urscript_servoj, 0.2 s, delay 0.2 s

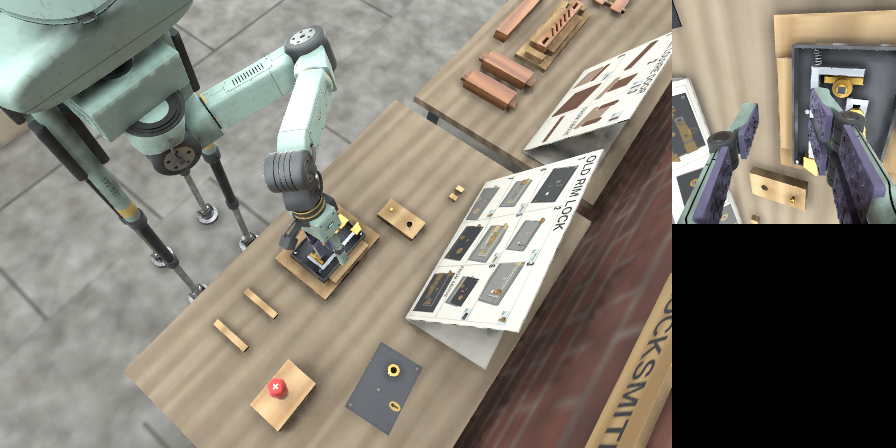R joints -74 101 66 130 86 92 34, 644 50 98, 36 4 -93, -93 4 -36, 41. Torso joints 598. Base. Camera 847 -228 930, -26 36 -90, 78 63 3
servoj([-1.2941, 1.7617, 1.1597, 2.2674, 1.4992, 1.5981, 0.5891])
rq_move(167)
set_torso([0.598])
set_base([0.000, 0.000, 0.0000])

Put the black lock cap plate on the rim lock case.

servoj([-1.2045, 1.7616, 1.2840, 2.2805, 1.9355, 1.3432, 0.9569])
set_base([0.000, 0.000, 0.0001])
